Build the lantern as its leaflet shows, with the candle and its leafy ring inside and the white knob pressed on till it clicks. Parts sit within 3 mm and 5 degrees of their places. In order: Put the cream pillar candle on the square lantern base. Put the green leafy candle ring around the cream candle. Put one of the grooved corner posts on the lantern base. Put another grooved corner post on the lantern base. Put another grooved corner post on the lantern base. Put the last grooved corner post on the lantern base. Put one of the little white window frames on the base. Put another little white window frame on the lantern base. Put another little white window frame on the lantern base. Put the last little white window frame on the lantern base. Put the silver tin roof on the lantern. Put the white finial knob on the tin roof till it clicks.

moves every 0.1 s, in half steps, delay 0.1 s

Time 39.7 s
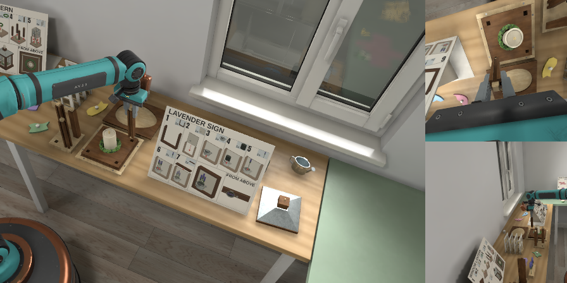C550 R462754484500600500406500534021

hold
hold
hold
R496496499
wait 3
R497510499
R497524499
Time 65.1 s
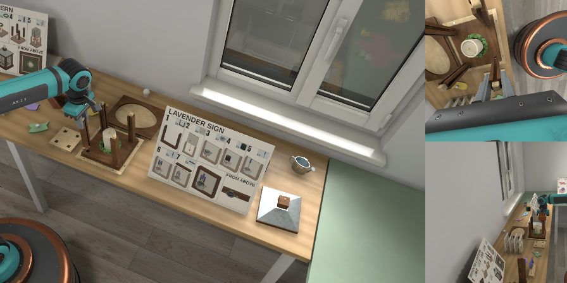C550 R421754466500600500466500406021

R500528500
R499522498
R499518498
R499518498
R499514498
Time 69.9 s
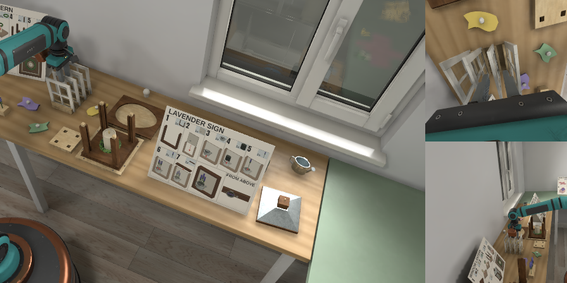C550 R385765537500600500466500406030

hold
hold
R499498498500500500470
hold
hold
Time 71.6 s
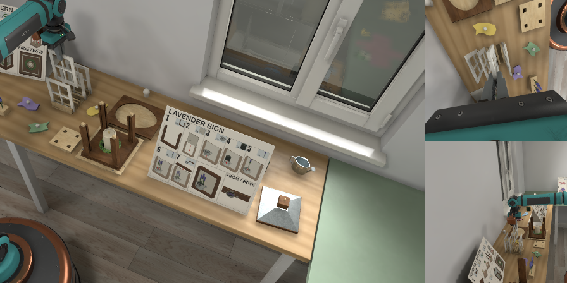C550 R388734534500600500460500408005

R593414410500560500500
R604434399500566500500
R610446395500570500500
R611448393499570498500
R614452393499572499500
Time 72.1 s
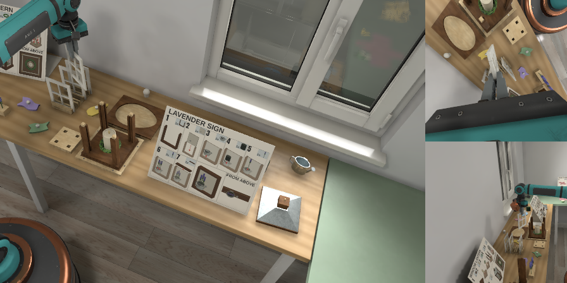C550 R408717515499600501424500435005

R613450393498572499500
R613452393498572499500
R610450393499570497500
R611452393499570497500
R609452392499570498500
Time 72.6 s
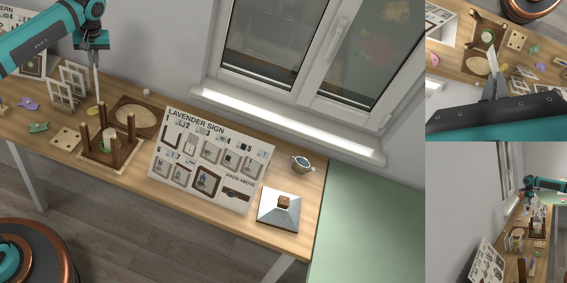C550 R435705490499600501401500487005

R608458397498570500500
R594482408498562500500
R580514423500550498500
R553554448500534498500
R531578467500522498500
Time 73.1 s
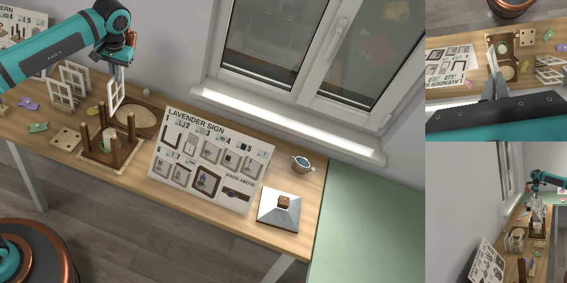C550 R453703473499600501404499528005

R512578486
R504562492
R499534496
hold
R497502499
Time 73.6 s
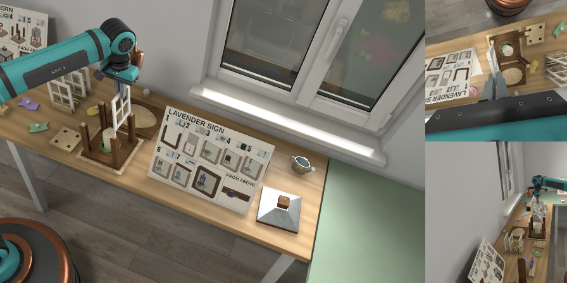C550 R456716470500600500406500534005

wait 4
R496496499
hold
hold
hold
R497506499
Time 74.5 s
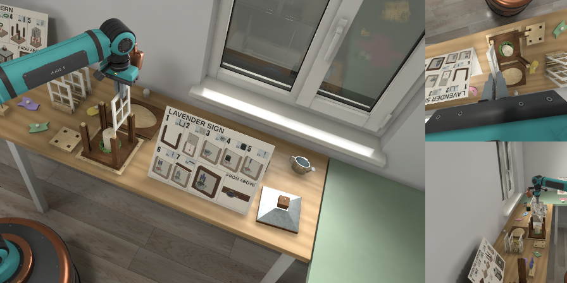C550 R456716470500600500406500534005

R497516499
R497522499
R497522499
R497520499
R497518499
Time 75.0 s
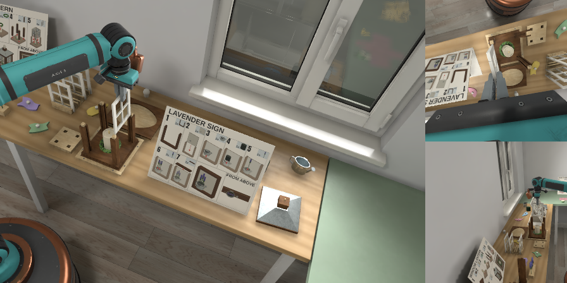C550 R456720470500600500406500534005

R497518499
R497516499
R497510499
hold
hold
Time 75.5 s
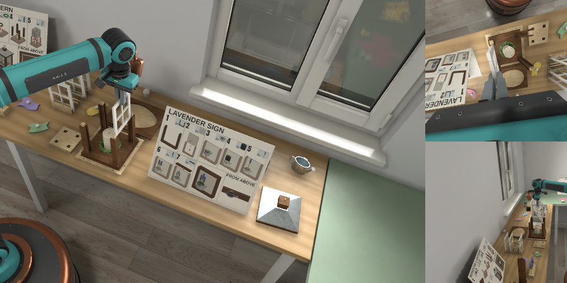C550 R456724470500600500406500534005

hold
R499510496
R499528498
R499550498
R497568499
R497578499
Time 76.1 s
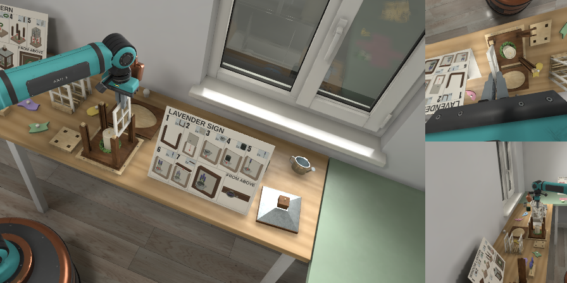C550 R456732470500600500406500534005

R497582499
R497584499
R497582497
R497580497
R497572499
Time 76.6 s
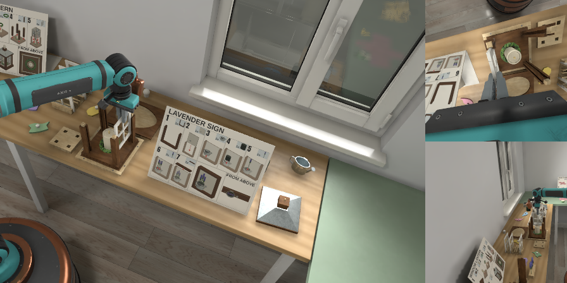C550 R456748470500600500406500534005

R497558499
R497542499
R497528499
R499520498
R499512498
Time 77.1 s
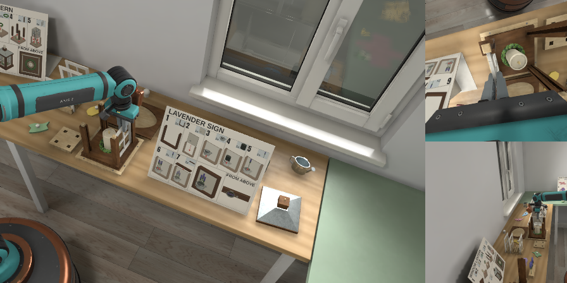C550 R456760470500600500406500534005

hold
hold
R497500499500500500521
hold
hold
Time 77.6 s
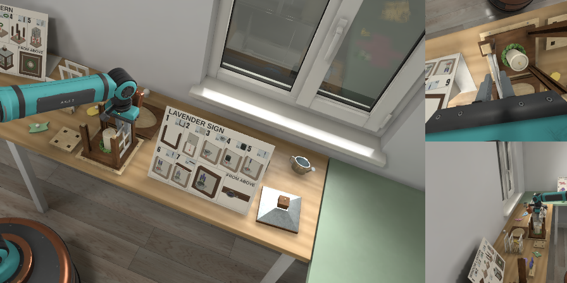C550 R456761470500600500406500534026

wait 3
R497480499
R497462499
R495430504499502498500
R489412510499506498500
R473414531500518500500
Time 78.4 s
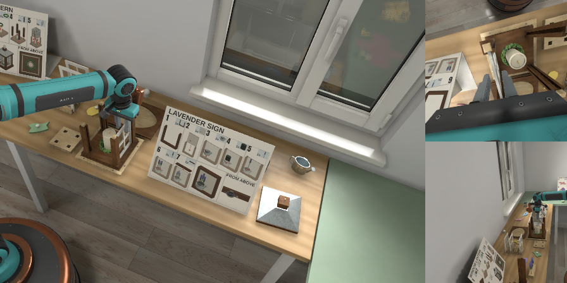C550 R456756470500600500406500534026

R457432555500530500504
R435460585500544500500
R421484605500554500500
R410498618501560502500
R407502624501562502500
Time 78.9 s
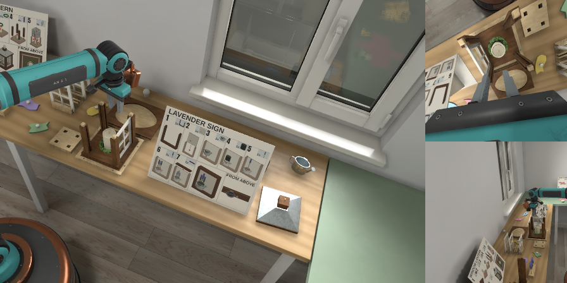C550 R447743483501600500417501555030

R406502625501564502500
R405502623501564501500
R405504624502566501500
R406502625502566501500
R406504626502566501500
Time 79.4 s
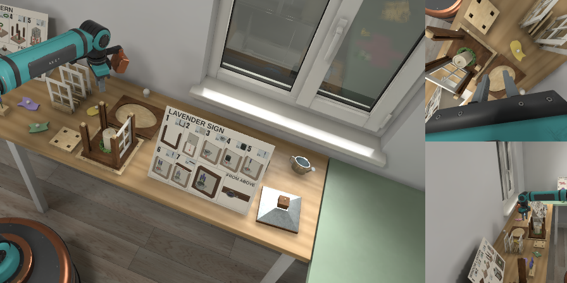C550 R427744510500600500451500587030

R407504625502564501500
R405504625502564501500
R406504623500564500500
R409502620500562500500
R414504612500558500500
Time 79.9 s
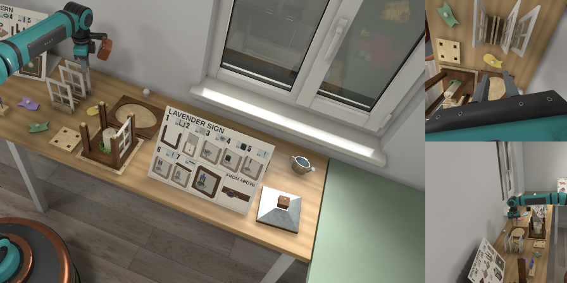C550 R406746539501600500503500600030

R429508595502550502500
R443514574502538502500
R466522545502524501500
R482528522
R494522506
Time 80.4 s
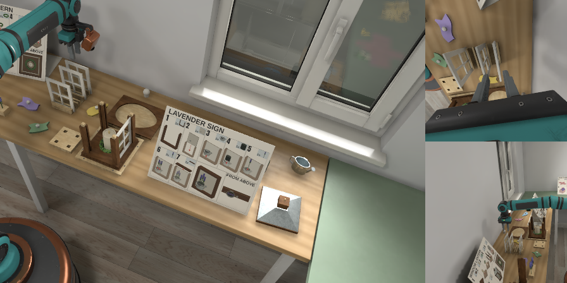C550 R393749557500600500533500594030

hold
hold
hold
hold
R499498498500502500500
R499500498
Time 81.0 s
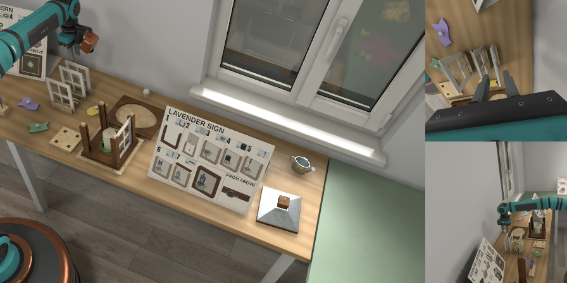C550 R392751557500600500533500594030

R501510497
R501522497
R501536497
R499546498
R499548498
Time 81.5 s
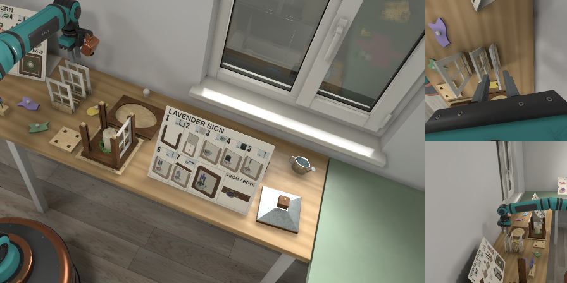C550 R392756557500600500534500594030

R499546498
R501538497
R501530497
R501518497
R499506498
